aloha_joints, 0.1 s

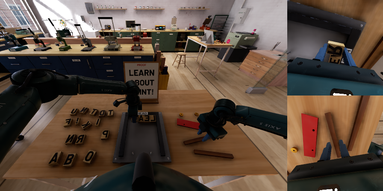R joints 66 72 -84 121 -106 79 -52, 359 -304 53, 0 0 -100, -98 -21 0, 27. L joints 91 19 -110 89 -88 71 -20, 469 54 66, 0 0 -100, 100 1 0, 48. Torso joints 475. Base. Head 0 40. Camera 114 0 533, 77 0 -64, 0 -100 0
[1.596, 0.331, -1.912, 1.547, -1.537, 1.240, -0.353, 0.44, 1.145, 1.250, -1.473, 2.108, -1.845, 1.381, -0.909, 0.24, 0.475, 0.000, 0.000, 0.000, 0.000, 0.700]

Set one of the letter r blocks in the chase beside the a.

[1.581, 0.326, -1.918, 1.537, -1.547, 1.228, -0.354, 0.38, 1.145, 1.250, -1.473, 2.108, -1.845, 1.381, -0.909, 0.24, 0.475, 0.000, 0.000, 0.000, 0.000, 0.700]
